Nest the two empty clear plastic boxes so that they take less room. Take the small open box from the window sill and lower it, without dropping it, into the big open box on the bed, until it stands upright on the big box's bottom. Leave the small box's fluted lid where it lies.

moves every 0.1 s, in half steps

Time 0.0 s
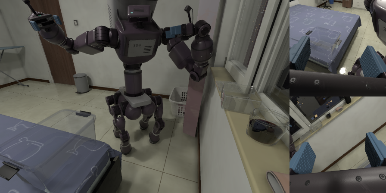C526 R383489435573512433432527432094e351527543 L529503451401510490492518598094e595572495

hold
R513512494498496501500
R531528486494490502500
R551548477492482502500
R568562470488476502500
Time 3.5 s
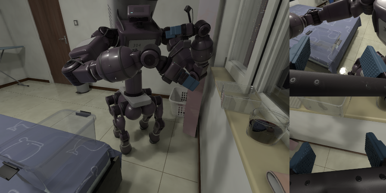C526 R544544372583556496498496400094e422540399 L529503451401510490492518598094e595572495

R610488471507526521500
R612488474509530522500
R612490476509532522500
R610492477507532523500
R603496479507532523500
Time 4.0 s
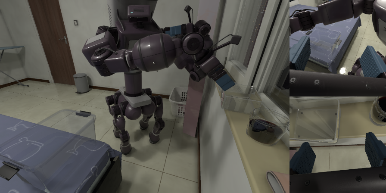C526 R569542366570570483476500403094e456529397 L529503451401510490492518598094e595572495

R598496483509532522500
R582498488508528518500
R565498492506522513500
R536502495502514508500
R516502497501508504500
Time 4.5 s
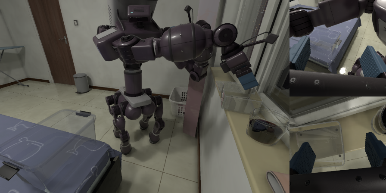C526 R588541362554580473456500410094e483518406 L530503451401510490492518598094e595572495

hold
hold
R501504502500500500479
R503524497
R508548493502500499460
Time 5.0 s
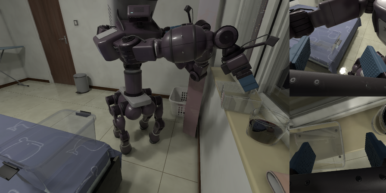C526 R588544362554580473456500410094e484518407 L529503451401510490492518598094e595572495

R511566490502502499460
R514568491500502500460
R511560494500502500472
R510548497
R507540496
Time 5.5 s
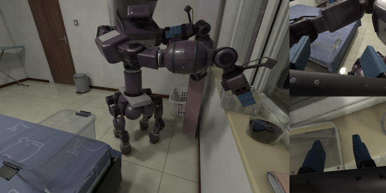C526 R591558360553580473454501411052e489524411 L529503451401510490492518598094e595572495

R506534498
R502520499
hold
hold
R500500500500500500460
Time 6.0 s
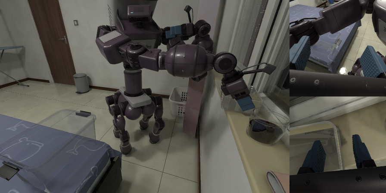C526 R592562360553580473454500411052e490525412 L529503451401510490492518598094e595572495

R500502500500500500460
R500502500500500500460
hold
R500498500500500500463
hold
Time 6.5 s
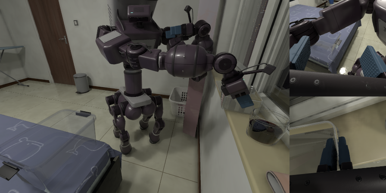C526 R592562360553580473454500411003e490525412 L529503451401510490492518598094e595572495

hold
hold
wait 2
R496478499
R490456501
R486442502
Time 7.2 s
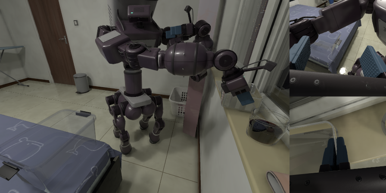C526 R591558360553580473454500411003e489524411 L530503450401510490492518598094e595572495

R487448504
R492466502
hold
hold
hold
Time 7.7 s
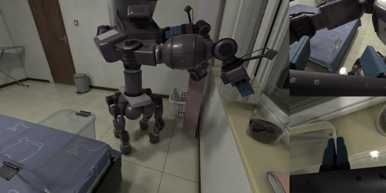C526 R589551360553580473454500411003e486521408 L529503451401510490492518598094e595572495

R473504500500508500500
R444510501500516500500
R410516502500524500500e404540457
R396518504502530499500
R386520505502534499500
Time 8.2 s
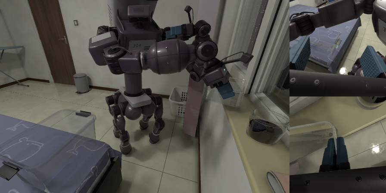C526 R571554361548580463439500421003e469528401 L530503451401510490492518598094e595572495

R384520506500534500500
R383522509500534500500
R383524509501534502500
R382522507503536501500
R383520509502536499500
